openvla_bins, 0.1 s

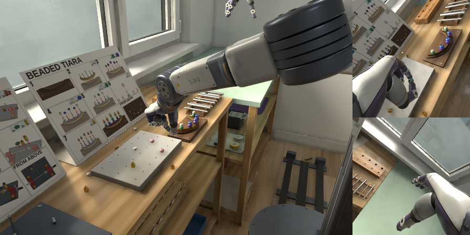R 281 -447 1183, 1 90 44, -89 -19 41, 96, tips 15 -12 123, 21 106 124, 4 106 125, -13 107 122, -28 104 102. L -23 45 809, 10 87 48, 51 38 -78, 2, tips 18 -34 106, 18 -57 107, 6 -45 62, -10 -43 56, -22 -42 51. Base. Camera 475, -1 -90 -44

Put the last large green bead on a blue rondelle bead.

128 128 128 128 128 128 255 128 128 128 128 128 128 128 128 128 128 128 128 128 128 128 137 118 140 128 128 128 0 128 128 128 128 128 128 128 128 128 128 128 128 128 128 128 128 128 128
